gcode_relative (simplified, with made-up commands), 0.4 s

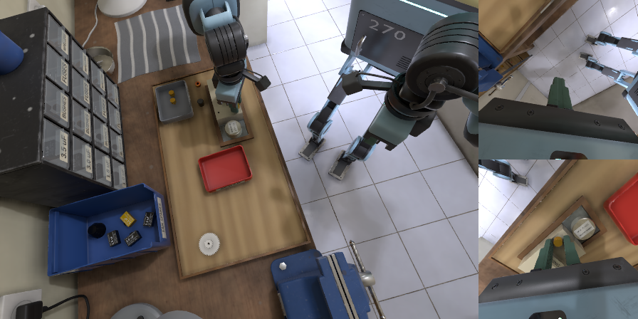R 460 -276 961, 1 0 -100, 92 39 1, 22. L 426 55 1086, 0 0 -100, -100 -4 -1, 0. Base. Camera 720 6 1532, -22 -28 -93, -61 79 -9

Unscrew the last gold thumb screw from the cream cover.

T1 G91 G1 X0.2 Y0.2 Z0.4 A-0.5 B0.1 C48.8 S10.1
T2 G91 G1 X0.0 Y0.0 Z0.0 A0.0 B0.0 C0.0 S0.2
